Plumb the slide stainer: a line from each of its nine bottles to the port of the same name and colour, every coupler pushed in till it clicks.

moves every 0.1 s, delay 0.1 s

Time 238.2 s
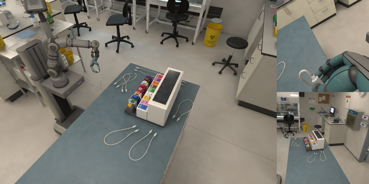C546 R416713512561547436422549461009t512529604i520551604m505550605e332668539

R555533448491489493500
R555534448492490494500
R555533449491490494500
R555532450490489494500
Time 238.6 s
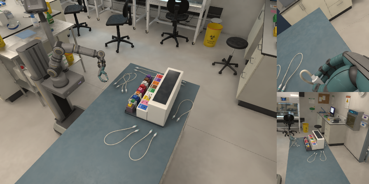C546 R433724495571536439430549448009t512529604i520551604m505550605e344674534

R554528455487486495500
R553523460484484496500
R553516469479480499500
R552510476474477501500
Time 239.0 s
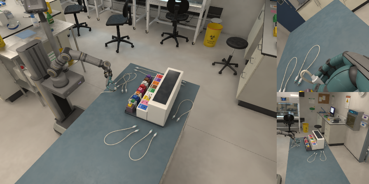C546 R449732482578527444438547437009t512529604i520551604m505550605e357685530

R552506481471475502500
R551504483469475503500
R548505485472477503500
R544508488475480503500
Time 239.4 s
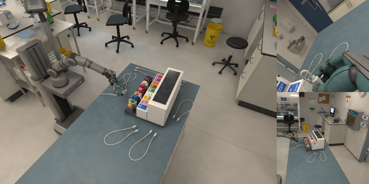C546 R468736473591513460458522412009t512529604i520551604m505550604e365696528

R534512491482485502500
R525515494489490501500
R516514497494495500500
R510512498
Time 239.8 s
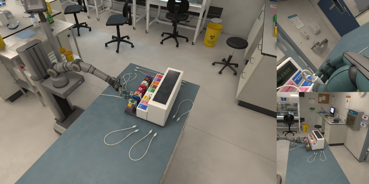C546 R479739470596508474474501404009t512529604i520551604m505550604e371709526

hold
hold
hold
hold
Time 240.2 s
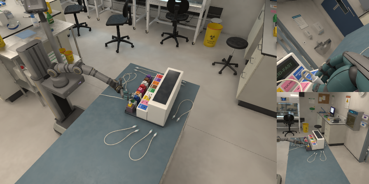C546 R483743470597508476476497403009t512529604i520551604m505550604e372715525

hold
hold
R499499500
R499499501
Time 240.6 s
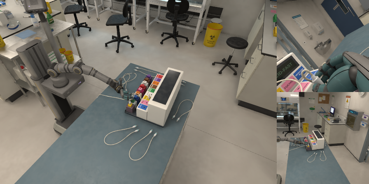C546 R483743470597507476476497403009t512529604i520551604m505550604e372715525

hold
hold
hold
hold
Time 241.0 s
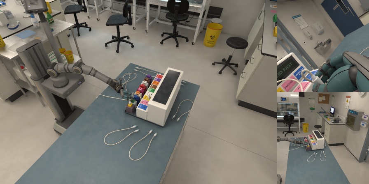C546 R482743470597507476476497403009t512529604i520551604m505550604e372714526

hold
R499500499
R499502499
R499504500501500500500
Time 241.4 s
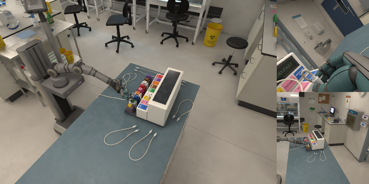C546 R482743470597507476476497403009t512529604i520551604m505550604e372714526

R499506500
R500507500
R499508500
R500507500
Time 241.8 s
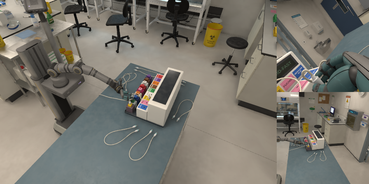C546 R482744471597508476476498403009t512529604i520551604m505550604e373715526

R499507500
R500507500500500499500
R499507499
R499507499
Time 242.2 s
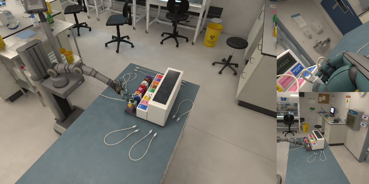C546 R482747471597508476476498403009t512529604i520551604m505550605e373717526

R499506500
hold
hold
hold
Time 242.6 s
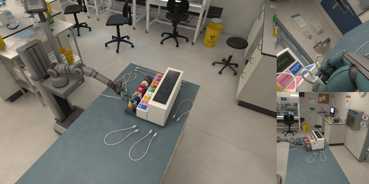C546 R482749471597507476476498403009t512529604i520551604m505551605e373718525

hold
hold
R499502500
R499505500t503523489i498489496m500488494
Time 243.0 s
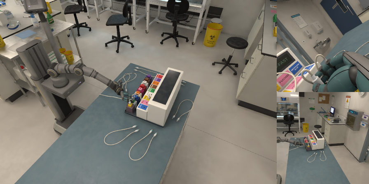C546 R482749471597507476476498403009t512529604i520551604m505551605e373718525

R499508500t506535480i497482493m499482491
R499511500t506535479i497482492m499482490
R499512500t505535479i495481492m498481490
R500514500t504536478
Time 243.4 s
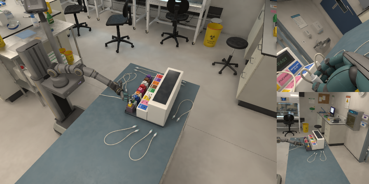C546 R482750471597506476476498403007t514530603i524550605m506550605e373719525

R500517500t504537477m499480489
R500519500
R500519500
hold
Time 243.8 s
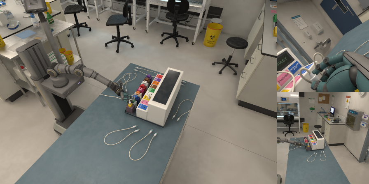C546 R482751471597505476476497403007t517531604i527550605m506550605e374721525

hold
hold
R501519499
R501520499
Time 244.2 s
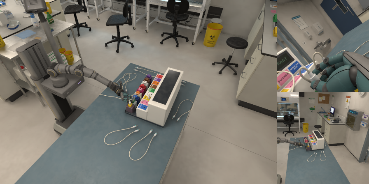C546 R482751471597505476476497403007t518531604i527551605m507550605e374722525

R500521499
hold
hold
hold
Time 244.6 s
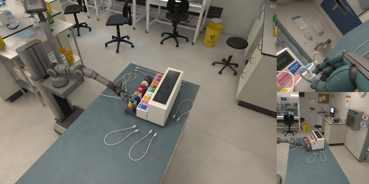C546 R482751471597504476476497403007t518531604i527551605m507550605e374723525

hold
R501521499t501537477i489479491m496479489
R501523499
hold
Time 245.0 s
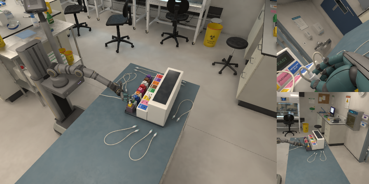C546 R482751471597504476476497403007t518531604i525551606m508550605e374723525

R501522499i495477489
hold
hold
hold
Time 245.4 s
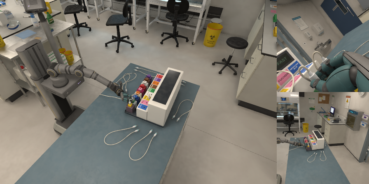C546 R482751471597504476476496403006t519532604i521551606m509551605e374723525

R501522499
R501523499
hold
hold
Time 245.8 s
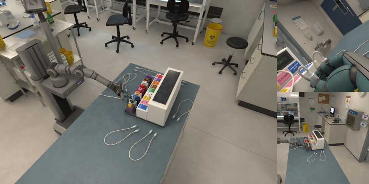C546 R482751471597504476476497403006t520532604i522551606m509551606e374723525

R501524499
hold
hold
R500512499t500536478m494478488
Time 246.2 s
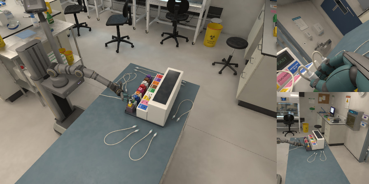C546 R482751471597504476476496403006t520532603i522551606m509551606e374724525

R500501500t498527486i495483493m495483491
R500498500t494507496i498495497m496494496
R500498500503500503500t493493500i498504499m497504499
R500497499504500506500t494491501i499505500m498506500
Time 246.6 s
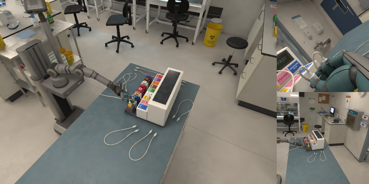C546 R482751471597506476476497403007t518531604i521551606m507551606e374720525

R499494499505500511500t494490501i499505500m499506500
R499491497506500515500t498494501i499503500m499505500
R500488497507500517500t500498500i499500500m499504500
R501487498507500516500t501501500i500499500
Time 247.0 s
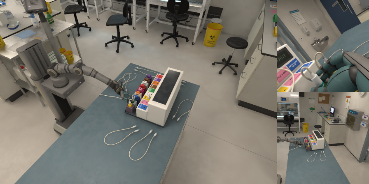C546 R482750471596513476476499403021t512523604i520557605m506555605e373716525

R502488499506500514500m500499500
R501493499504500510500
hold
hold
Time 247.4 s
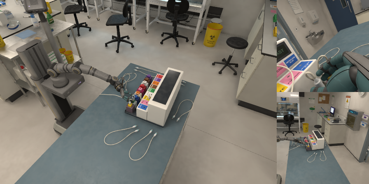C546 R482747471592531478476502403022t513522604i520556605m505557605e371712523

hold
hold
hold
hold
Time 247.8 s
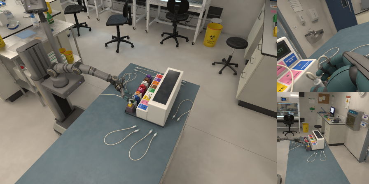C546 R483746470591534478476502403021t513523604i520556605m505556605e371712523

hold
Rt500501500i500498500m500499500
Rt500505500i500495500m500496500
Ri500495500
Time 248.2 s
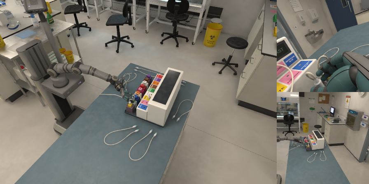C546 R483746470591534478476502403021t513523604i520556605m505556605e371712523

Rt500505500i500495500m500496500
Rt500504500i500495500m500496500
Rt500504500i500495500m500496500
Rt500499500i500494500m500501500
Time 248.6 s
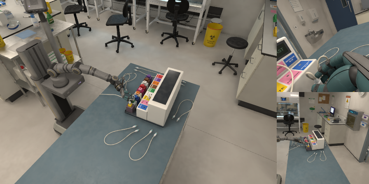C546 R482746470591534478476502403010t513528605i520550606m505552605e371712523

Ri500494500
Ri500494499
Ri499493498
Rt501509498i498495498m500496499
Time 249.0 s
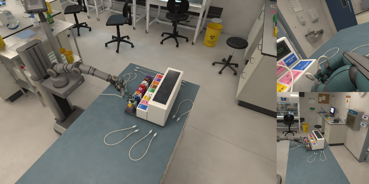C546 R482746470591534478476502403009t513526605i521544606m505553605e371712523

Rt502518494i497493497m500492497
Rt502523491i497491496m500490496
Rt502522491i497490496
Rm499491496
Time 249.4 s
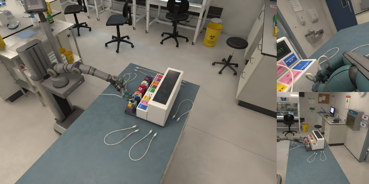C546 R482746471591534478476502403004t513530604i520541605m506551605e371712523

Rt502522491i497489495m499491496
Rt503523490i497488494m499490495
Rt503524490
hold
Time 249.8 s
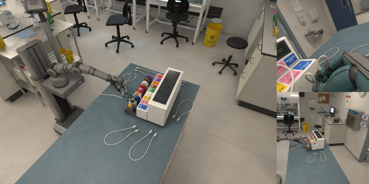C546 R482747470591534478476502403003t513530604i522541605m505550604e371712523

R500501500t502525489m499490496
R500504499t502526489
R500506499t503526488i494490495
R500509499t503528487i494489495m500489495
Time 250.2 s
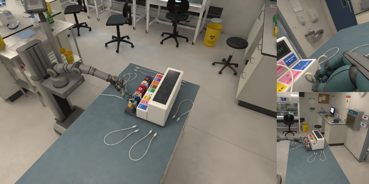C546 R482747470591534478476502403003t513529604i522540605m505549604e371712523

R500511500t503529486i493488495m500488495
R500513500i493487494
R500515499t502529485i494485492m498487494
R501517499t501530485m497486494
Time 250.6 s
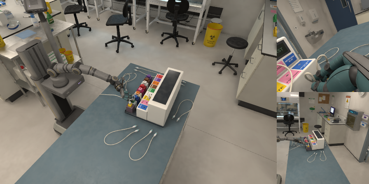C546 R482747470592533478476502403003t515530604i522542605m507549604e371713523

R501517499
hold
Ri494483492
hold
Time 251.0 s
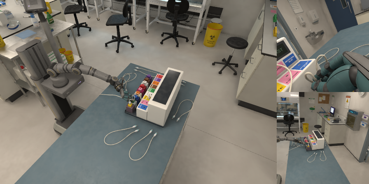C546 R482747470592532478476501403003t515530604i520542605m504549605e372714523

hold
hold
R501507500t501528487i494485493m500487494
R500499500t499515493i497496497m500496497
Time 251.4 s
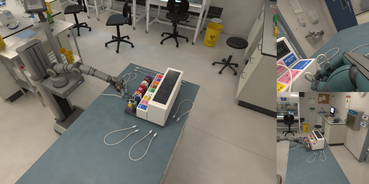C546 R482748470592532478476501403003t516530604i522542606m504549605e372714523

R500497500t497496499i500509500m501507500
Rt497487500i501517500m501512500
R499498499t498485501i499519500m501512501
R498497499i499516499
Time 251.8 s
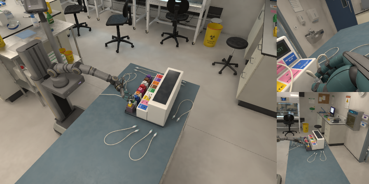C546 R482747471591534478476502403013t514527604i521550605m505555605e371712523

R495496500t500496500i499506499m501502500
R489494502i499500500
R480491504m500499500
R472488506
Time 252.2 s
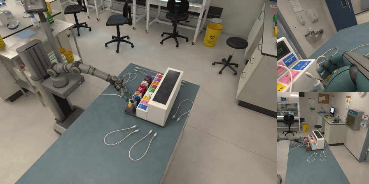C546 R482746471591534478476502403034t513517605i520564605m506562605e370710523

R470488506i500499500
R473490505
R483494503
R491497502
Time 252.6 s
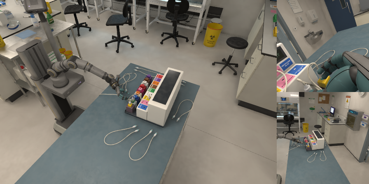C546 R473743473591534478476502403032t513517604i520562605m505562605e365698524

hold
hold
hold
hold
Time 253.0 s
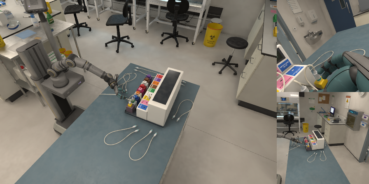C546 R470742473591534478476502403032t513517604i520562605m505562605e364695525

hold
hold
hold
R494500505500501500500t500494500i500506500m500506500
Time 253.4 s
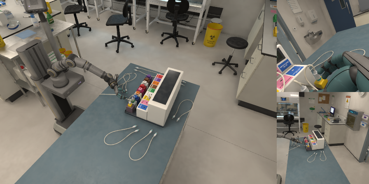C546 R470742473591534478476502403032t513517604i520562605m505562605e364695525

R486501512500502499500t500491500i500509500m500509500e495489511
R471503525499503499500
R457505536499505498500
R444506548498507498500
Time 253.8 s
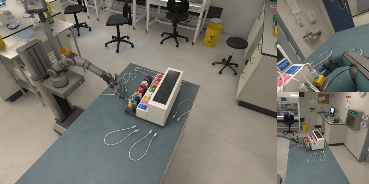C546 R467742477591534477475502403047t513510604i520569605m505569605e362692527

R436507555498508497500
R432508559498508497500
R430509560498509497500
R430508560498509497500
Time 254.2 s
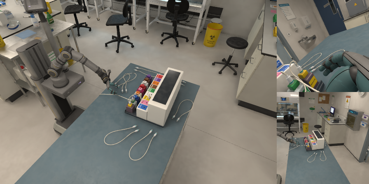C546 R448745493590531469468501405050t513508604i520571605m505570605e355682535

R430509560498509498500
R431509560498509498500
R432511558499509498500
R436519553499510498500
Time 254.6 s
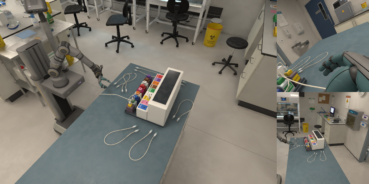C546 R429747509588527462460500408050t513508604i520571605m505571605e348676542

R443531546500512499500
R453550534500514501500
R462565524502516503500
R466574513502519504500
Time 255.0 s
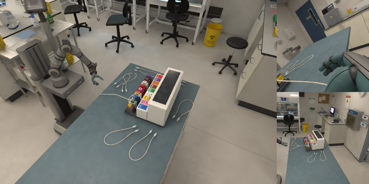C546 R407755527583525451449501414050t513508604i520571605m505571605e350679550

R467574504503522504500
R465566494502526503500
R465555487502528502500
R469539485501526501500
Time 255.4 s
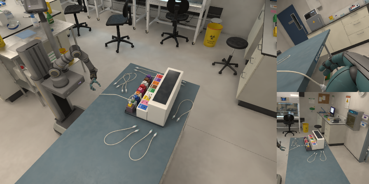C546 R396779529569529434431500428050t513508604i520571605m505571605e364696555

R476526486501520501500
R486514491501513500500
hold
hold
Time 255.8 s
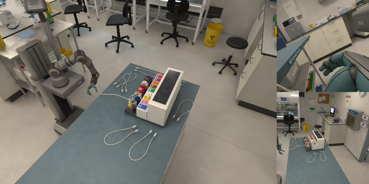C546 R387789525550530419415500447050t513508604i520571605m505571605e369705554

hold
hold
R504499496503500505500
R509498493507500510500
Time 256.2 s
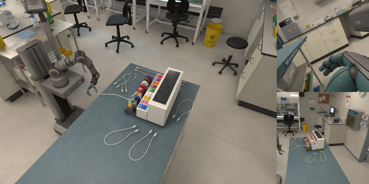C546 R386790524549531418414500449050t513508604i520571605m505571605e370706554

R517496488513501517500
R523496485517502522500
R525497482517502523500
R524501481515501521500
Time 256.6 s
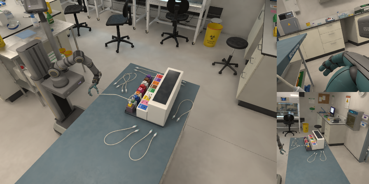C546 R391790521540550423414491450050t513508604i520571605m505571605e369702549

R519506480510500514500
R514511479506500508500
R509513481
R506512485
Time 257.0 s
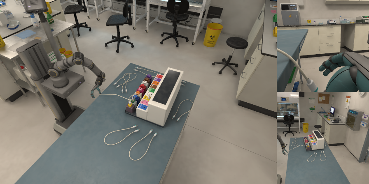C546 R397792515530564429416483449050t513508604i520571605m505571605e369702542

R503507491
hold
R500501498
R500500499
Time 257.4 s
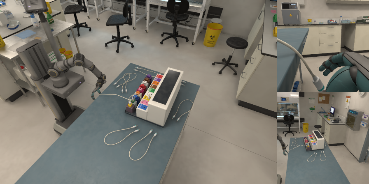C546 R398795512530564429416483449050t513508604i520571605m505571605e371704540

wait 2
R500499499501501500500t500507500i500494500m500494500
R500499499502501500500t500513500i500489500m500489500
Rt500513500i500488500m500488500
Rt500508500
R500500500501500500500t500504499i500498499m500498499
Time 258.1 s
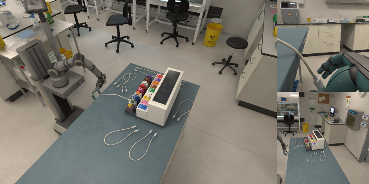C546 R398795512530565430415484449034t513516605i520563605m505563605e370704540

Rt500499500i500498500m500498500
Rt500499500i501500500m500499500
Rt500505499i500497500m500497500
Rt500502500i500498500m500498500
Rt500504500i500495500m500496500
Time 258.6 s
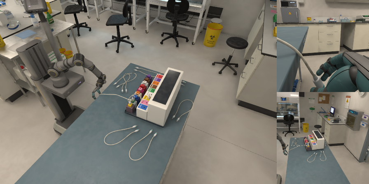C546 R398795513530565430415484449023t513522604i520557605m505557605e370704540

Rm500496500
Rt500503500i500495500m500496500
Rt500503500i500495500m500495500
Rt500503500i500495500m500496500
